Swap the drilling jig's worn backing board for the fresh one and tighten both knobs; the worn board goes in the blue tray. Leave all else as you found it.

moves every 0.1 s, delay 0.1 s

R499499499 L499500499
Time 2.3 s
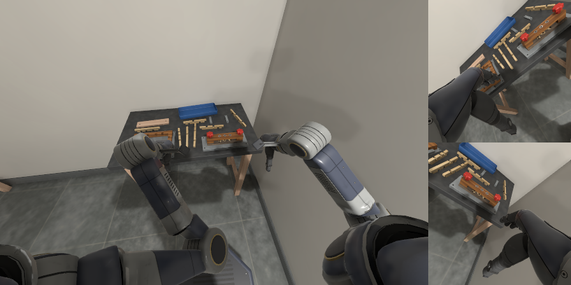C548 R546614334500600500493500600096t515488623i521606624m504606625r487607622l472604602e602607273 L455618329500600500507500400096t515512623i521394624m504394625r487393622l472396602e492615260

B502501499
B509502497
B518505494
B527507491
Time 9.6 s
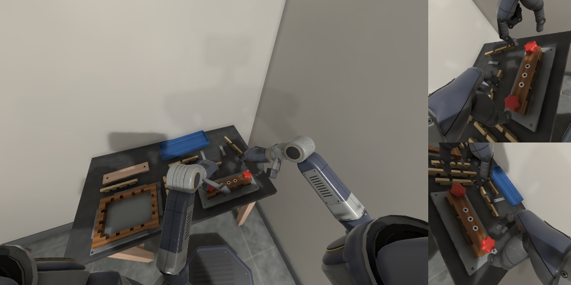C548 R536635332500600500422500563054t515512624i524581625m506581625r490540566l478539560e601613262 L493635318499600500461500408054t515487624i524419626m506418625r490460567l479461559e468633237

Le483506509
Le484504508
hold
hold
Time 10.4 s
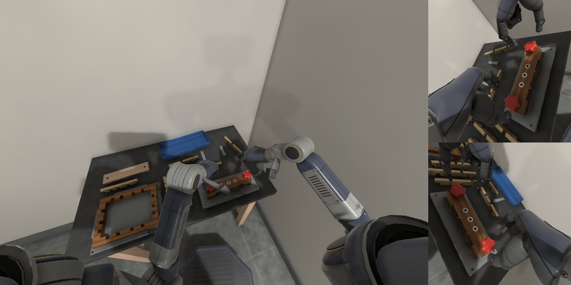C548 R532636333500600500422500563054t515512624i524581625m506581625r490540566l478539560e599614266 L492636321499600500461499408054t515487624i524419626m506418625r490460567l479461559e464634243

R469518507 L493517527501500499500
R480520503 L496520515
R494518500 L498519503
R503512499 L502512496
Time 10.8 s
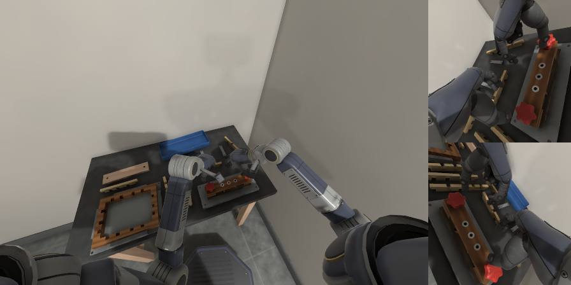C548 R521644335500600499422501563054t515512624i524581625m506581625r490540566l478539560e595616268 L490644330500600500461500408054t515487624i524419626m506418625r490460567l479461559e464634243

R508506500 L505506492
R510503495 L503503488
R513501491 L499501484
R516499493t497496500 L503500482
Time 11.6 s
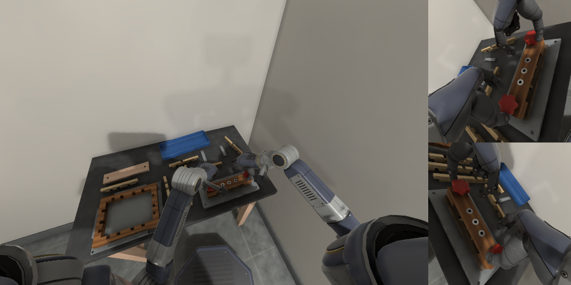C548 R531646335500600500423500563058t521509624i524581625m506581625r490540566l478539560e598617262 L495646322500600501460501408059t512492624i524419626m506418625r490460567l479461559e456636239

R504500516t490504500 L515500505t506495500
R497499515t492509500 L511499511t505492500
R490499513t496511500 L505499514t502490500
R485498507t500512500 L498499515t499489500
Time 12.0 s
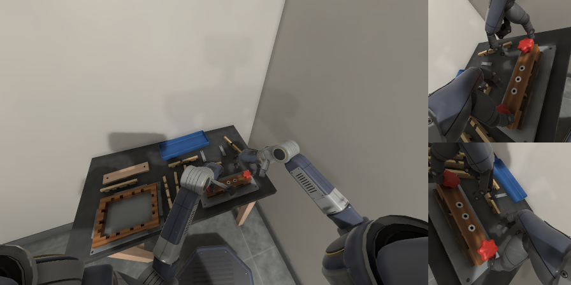C548 R532646341500600500422500563061t509505624i524581625m506581625r490540566l478539560e597615268 L500646325500600500460500408060t521494625i524419626m506418625r490460567l479461559e461635241

R482498500t504511500 L491499514t495490499
R482498494t508509500 L485499510t493493499
R484498488t511506500 L481499505t491498499
R489499482t513501501 L480500498t489503500
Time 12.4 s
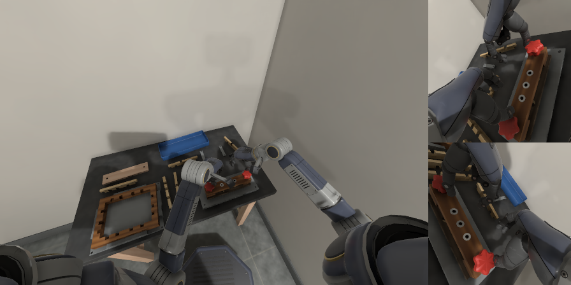C548 R526646341500600500422500563047t505519623i524581625m506581625r490540566l478539560e595615269 L497646329501600500461501408045t524478623i524419626m506418625r490460567l479461559e463634242

R496500480t513496502 L482500491t488508501
R504500482t510490502 L488501485t490513502
R510500487t506488501 L495501483t495516502
R514500493t502488501 L503500484t500515501
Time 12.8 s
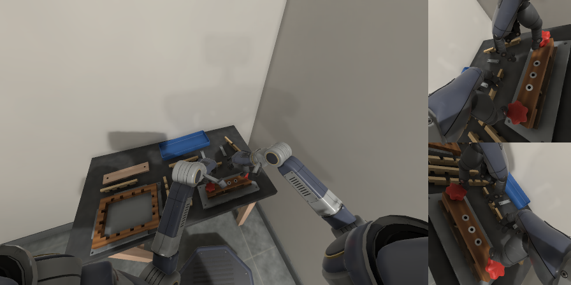C548 R526646335500600500422500563045t520521624i524581625m506581625r490540566l478539560e597617263 L492646326500600501461501408047t508480624i524419626m506418625r490460567l479461559e458635240

R516500499t498488501 L508499486t503511500
R515499505t495490500e507494500 L512499490t506507500
R512499510t493493500 L514500495t508503500
R507500513t492497500 L514500501t508499501
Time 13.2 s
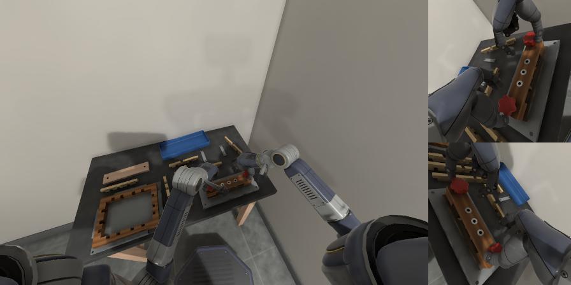C548 R531646335500600500422500563059t524508624i524581625m506581625r490540566l478539560e599616263 L495646322500600501461501408061t508495624i524419626m506418625r490460567l479461559e456636239

R503499515t491502500 L513499506t508496501
R496499514t490507500 L509499511t506492501
R490499512t491511500 L504499515t504489500
R484499507t496514500 L497499516t501487500
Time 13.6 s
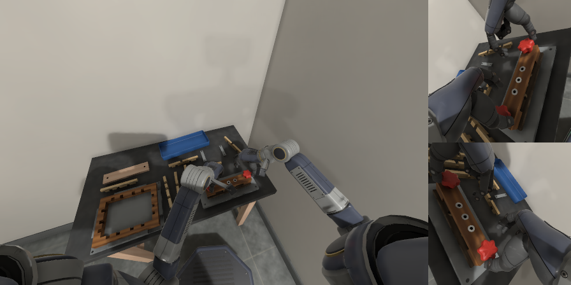C548 R531646341500600500422500563066t512500624i524581625m506581625r490540566l478539560e597614268 L500646325500600500460500408065t519498624i524419626m506418625r490460567l479461559e461635242

R481499501t501515500 L489499514t497486500
R482498493t506515500 L483499510t494489500
R484498486t511513501 L479500504t492494500
R489499481t514507501 L479501497t489501500
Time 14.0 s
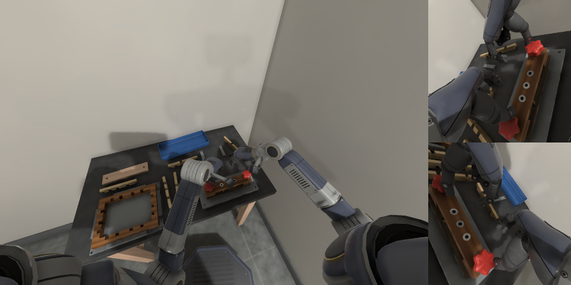C548 R526646341500600500422500563049t502517622i524581625m506581625r490540566l478539560e595615269 L497645329501600500461500408046t525479624i524419626m506418625r490460567l479461559e462634243

R496500480t514499502 L482501490t487507501
R505500483t513492502 L489501485t488513501
R512500487t508489502e506500486 L496501482t493517501
R515500494t504487502 L504501484t499517501
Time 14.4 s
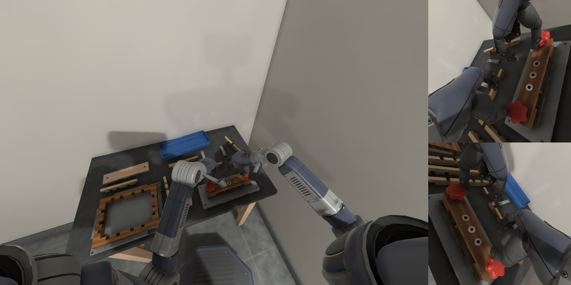C548 R526645334500600500422500563042t520524623i524581625m506581625r490540566l478539560e597616263 L492645326501600501461501408044t509478623i524419626m506418625r490460567l479461559e458635240

R516500500t499487501 L509500487t503514501
R514499506t496489500 L513500492t506509501
R511499511t494491500 L514499496t508504501
R507500514t493495500 L514499502t509500501
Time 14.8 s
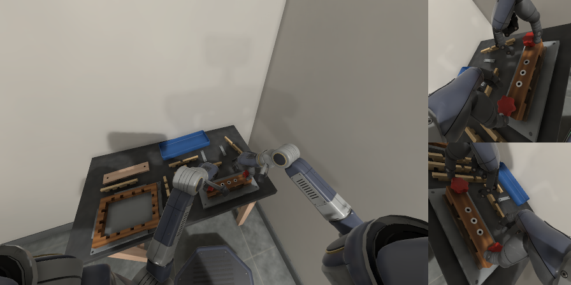C548 R531645335500600500422500563057t525509624i524581625m506581625r490540566l478539560e599615263 L496646322500600501461501408062t508496624i524419626m506418625r490460567l479461559e456636240

R502499515t492500500 L513499507t508496501e517496504
R495499514t490506500 L508499512t507492501
R489499512t490512500 L503500515t504489500
R483499507t492516500 L495500516t501487500
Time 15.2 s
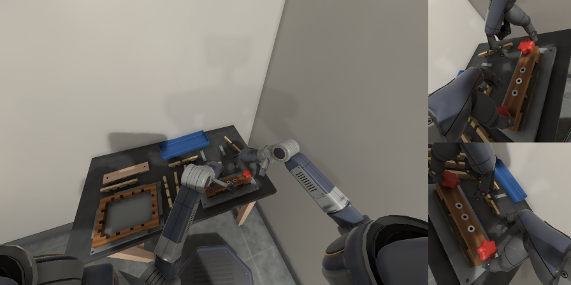C548 R531646341500600500422501563068t515499624i524581625m506581625r490540566l478539560e597614269 L500645325500600500460500408065t519499624i524419626m506418625r490460567l479461559e462634242

R480499500t499517500 L487499514t497486500
R481498492t505516500 L481499509t493489500
R484498485t510513501 L478500502t488494500
R490499480t513506501 L480501494t489502500
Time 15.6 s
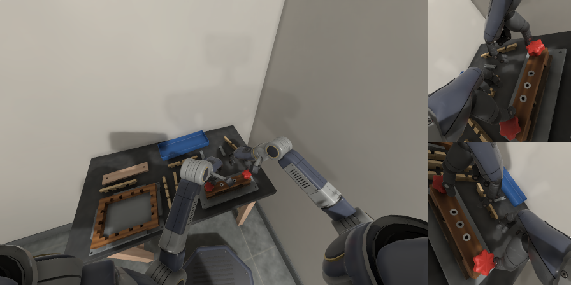C548 R525645341500600500422500563048t503518622i524581625m506581625r490540566l478539560e595615269 L496645329501600500461501408044t525478624i524419626m506418625r490460567l479461559e463634242

R498500479t513498502 L483501488t488509500
R507500483t512492502 L491501484t491514501
R513500489t508489502e506499487 L498501483t496517501
R515500496t504487501 L505501485t501516501
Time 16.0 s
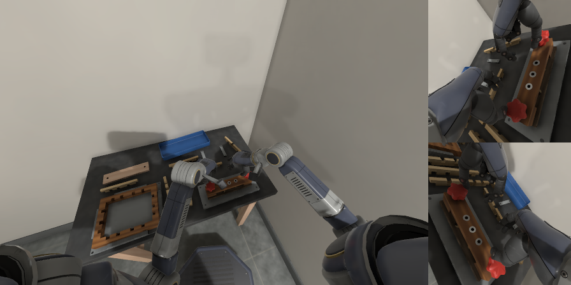C548 R527645334500600500422500563042t520524623i524581625m506581625r490540566l478539560e598616263 L492645326501600501461501408046t508480623i524419626m506418625r490460567l479461559e458635240

R516500502t499487501 L510500488t504512501
R514500507t495488500 L513499493t507508501
R511499511t493491500 L514499497t508502501
R506499515t492495500 L514499503t508498501
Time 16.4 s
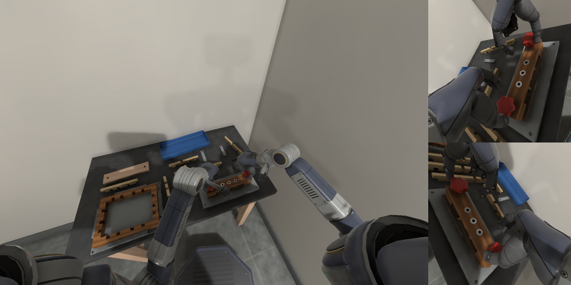C548 R531645336500600500422500563058t525508624i524581625m506581625r490540566l478539560e599615263 L496645322500600500460501408063t509496624i524419626m506418625r490460567l479461559e457636240

R500499516t491501500 L512500509t507495500
R493499514t490507500 L507500513t506492500
R487499511t489512500 L500499515t503489500
R482499505t494515500 L492499515t500488500
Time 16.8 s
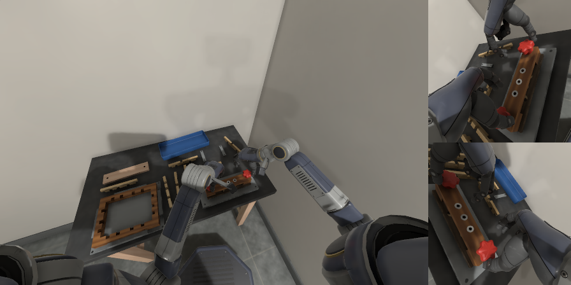C548 R531645342500600500422500563066t513500624i524581625m506581625r490540566l478539560e597614269 L500645326500600500460500408064t520497624i524419626m506418625r490460567l479461559e462634243

R480499498t501516500 L486499513t496488500
R481498490t507515501 L481500508t493490500
R484499484t512512501 L478501502t491496500
R491500480t514505501 L479501494t488503501
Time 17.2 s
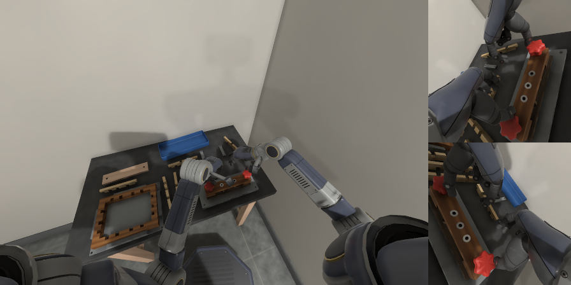C548 R525645340500600500422500563047t503519622i524581625m506581625r490540566l478539560e595615269 L496645329501600500461501408044t525478623i524419626m506418625r490460567l479461559e462634243

R500500479t514497502e503504485 L483501487t486509501
R508499483t510492502 L490501482t489515502
R514499488t506489502 L498501481t494517501
R517500495t502488501 L506501483t500514501
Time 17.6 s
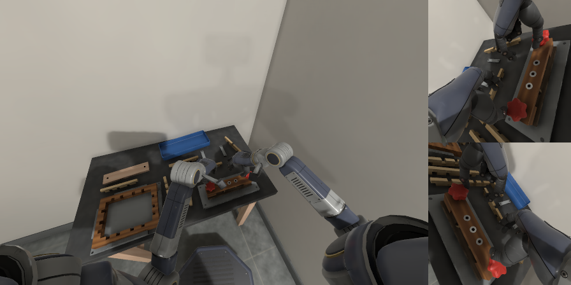C548 R527645334500600500422500563044t520522624i524581625m506581625r490540566l478539560e598616263 L492645325501600500461501408049t509483624i524419626m506418625r490460567l479461559e457636240

R517500501t499490500 L509500487t505504500
R514500498t497493500 L504500488t506499500
R510499493t496496500 L497500487t506497500
R507498494t496501500 L495499490
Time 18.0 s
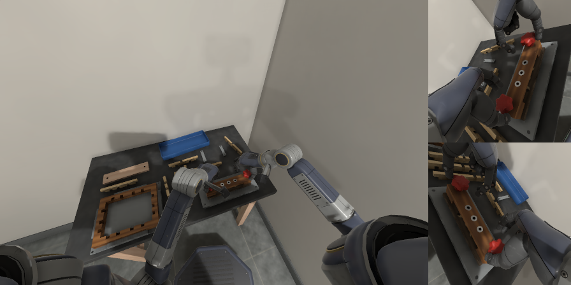C548 R533645333500600500422500563057t519510625i524581625m506581625r490540566l478539560e599616258 L494645319500600500461501408056t513489624i524419626m506418625r490460567l479461559e452636237

R505499499t496503500 L495499495t501499500
R503500501
hold
R500499499
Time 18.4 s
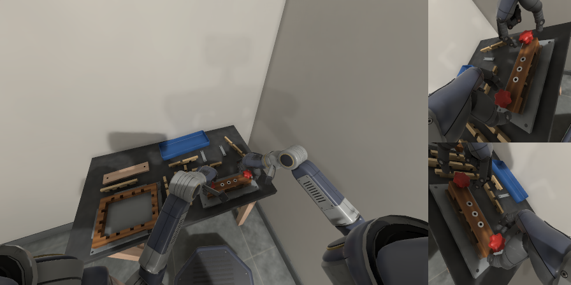C548 R535645333500600500422500563055t515512625i524581625m506581625r490540566l478539560e600615258 L493645318500600501461501408055t515488624i524419626m506418625r490460567l479461559e451636237

hold
R499499499500502500500t500502500i500498500m500498500 L499499499500499500500
R499499499500509500500t501509499i500495500m500496500r500500499l501500499 L499499499500494500500t500492500i500504500m500504500r500500499l500500499
R499500499500516500500t500502500i500498500m500498500r500501500l501500500 L499500499500488500500t500498500i500502500m500502500l499500500
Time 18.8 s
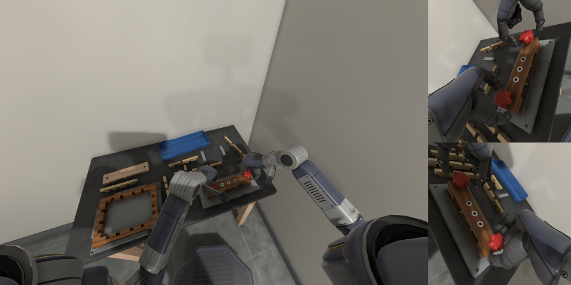C548 R535645333500600500424500565053t515513625i524580626m506580625r490540566l478539560e599616257 L493645318500600500462500407054t515488624i524419626m506418625r490460567l479461559e451636237

R499500499500519500500t500511498i500494499m500495499r500500499l500500499 L499500498500486500500t501489499i499506499m500506499r500500498l500500499
R499499499500517499500t500497500i500501500m500501500r500500501l500500501 L499499499500487500500t500502500i500499500m501500500r500500501l500500501
R499499499501510499500t500497500i500502500 L500499499500492500500i500499500m500499500r500500501
R499499499501504500500 L500500499500497500500
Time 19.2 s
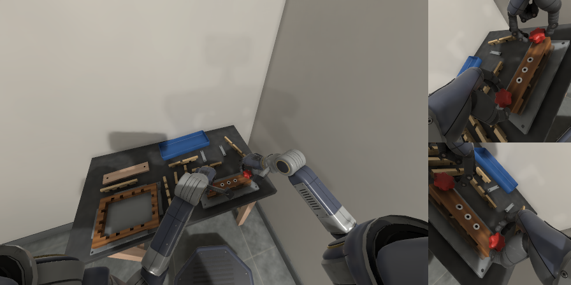C548 R535645333500600500443500582043t515519624i524577625m506578625r490540566l479539559e595620254 L493645318500600500481500402045t515482624i523422625m506422625r490460566l479461559e452636237

R500499499500501500500
hold
Rt500505500i500496500m500496500 Lt500495500i500504500m500504500
Ri500495500 Li500505500m500505500
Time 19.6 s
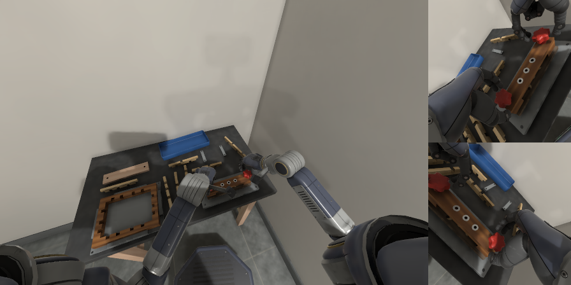C548 R535645332500600500444500583049t515515624i524579625m506579625r490540566l479539560e595620254 L493645318500600500482500402050t515485624i524421625m506421625r490460566l479461560e452636237

Rt500505500i500495500m500495500 Lt500495500i500505500m500505500
Rt500504500i500495500m500496500 Lt500496500i500505500m500505500
Rt500504500i500495500m500496500 Lt500496500i500505500m500505500
Ri500495500m500496500 Lt500496500i500505500m500505500
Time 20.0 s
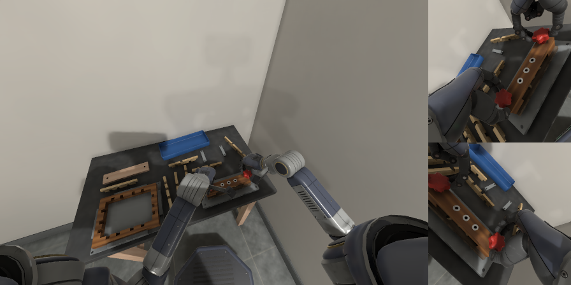C548 R535645332500600500444500583037t515521624i524573625m506573625r490540566l479539560e595620254 L493645318500600500482500402037t515480624i524427626m506427625r490460566l479461560e452636237

Rt500504500i500495500m500496500 Lt500496500i500501500m501500500
Rt500499500i500499500m501500500 Lt500499500i500501500m500501500
Rt501516496i499493498m500494498r500500498l500500498 Lt501484496i499509498m500508497r500500498l500500498
Rt503531490i498485496m499486495r500500497 Lt503469489i498518495m499517494r500500497l501500497
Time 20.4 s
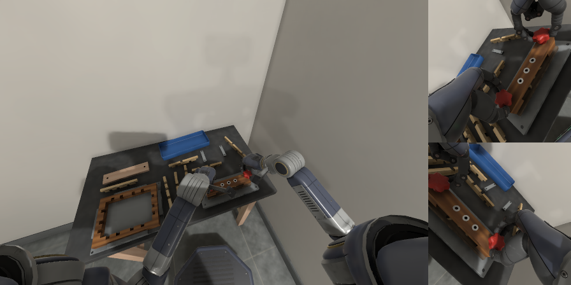C548 R535645332500600500444500583034t515521625i524570626m506571625r490540566l479539560e595620254 L493645318500600500482500402034t515478625i524429626m506428626r490460566l479461560e452636237

Rt505542482i497479493m499480492l501500497 Lt505459482i497523492m499521491
Rr500500497l501501497 Lr500500497l501499497
R499500499500498500500i498477492m500479491r500500497 L499499499500498500500i498524492m499522491r500500497
R499500499500488500500m499479492r500500497l501500498e511490506 L499499499500488500500r500500497l501500498
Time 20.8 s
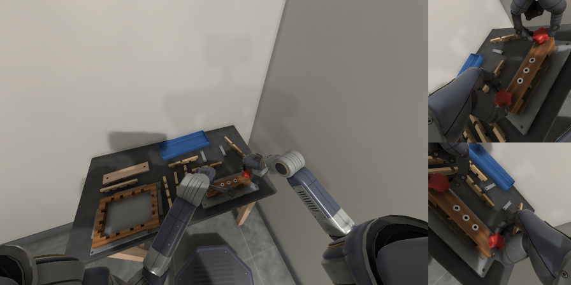C548 R535645332500600500444500583030t515525624i523570625m506570625r490540563l479540556e595620254 L493645318500600500482500402030t515475624i523430625m506430625r490460563l479461556e452636237

R500499499500478500500r500500497l500500498 L500499499500478500500r500500497l500500498e514498500
R500498499500473500500 L500498499500474500500
R499497499500474500500t504540482r500501497l500500498 L500497499500474500500t504460482i496523492r500499497l500500498
R499495499500482500500 L500496499500482500500
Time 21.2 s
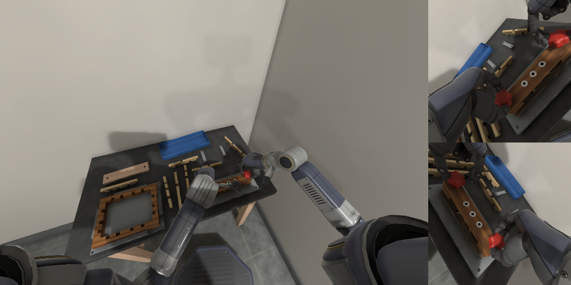C548 R535645332500600500420500561030t515525624i524569625m506570625r490540559l479540554e602613260 L493645318500600500514500401030t515475624i525431625m506430625r490460559l479460554e458635238

R499494499500491500500r500501498l500501498 L499495499500491500500l500499498
Lr499499498
L499498499
R499499499t505540482r499501499l500501499
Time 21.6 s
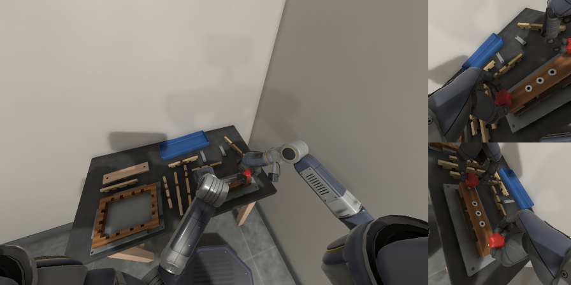C548 R535643332500600500413501550030t515525624i524569625m506570625r490541557l478541552e603611262 L493643318500600500527500404030t515475624i523430625m506431625r490459557l478459552e461635238

Lm500521492r500498499l500499499
R500499499 L499499499
R502496500501499500500r500502499 L498497501500506500500
R505494502501497500500 L496494505500512500500
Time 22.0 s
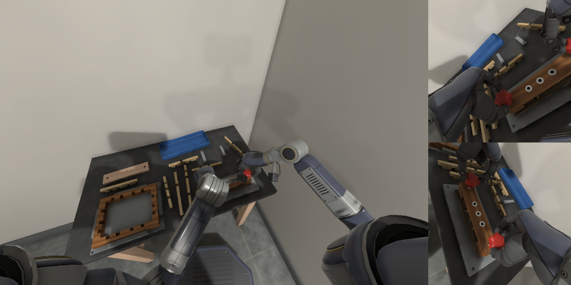C548 R535643332500600500413500550030t515525624i524569625m506570625r490542556l478542551e603611262 L493643318500600500525500403030t515475624i523430625m507430625r490457556l478458551e461635238

R511495506500496500500 L492495513501518500500
R518498509500496500500 L490498521500524500500
R524500513500495500500 L489500524500526500500
R528502515500493500500 L489500524500527499500
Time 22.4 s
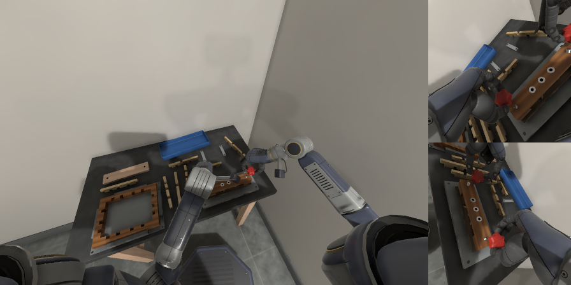C548 R542641336500600500411500545030t515525624i524569625m506570625r490543556l478542551e605609263 L490642325500600499495499400030t515475624i523430625m507430625r490457556l478458551e462635242

R527507514500493500500 L489502522501527500500
R523513512500494500500e503495506 L490503519501526500500e511496516
R516520508 L492505514501522499500
R510525504 L495507510501518499500
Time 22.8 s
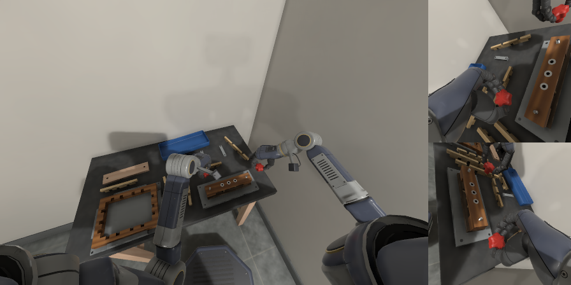C548 R553646342500600500407500536030t515525624i524569625m506570625r490543556l478542551e605607265 L486643334500600500457500410030t515475624i523430625m507430625r490457556l478458551e465633248

R504526501 L494516509501510500500
R501524500 L494525509500504500500
R499520499 L496532506
R498516499 L499533502
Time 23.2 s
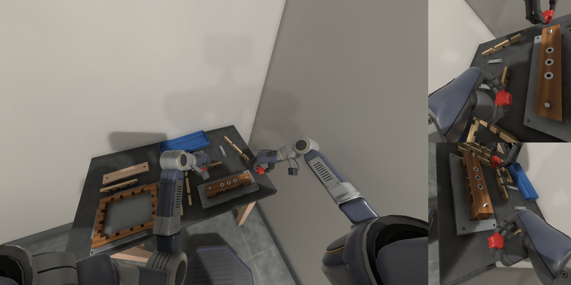C548 R555657343500600500407500536030t515525624i524569625m506570625r490543556l478542551e602611263 L484651339500600500445500416030t515475624i523430625m507430625r490457556l478458551e463633249

R499511499 L499527499
R499507499 L499517498
R500503499 L500508498
R500500499500499500500e502497502
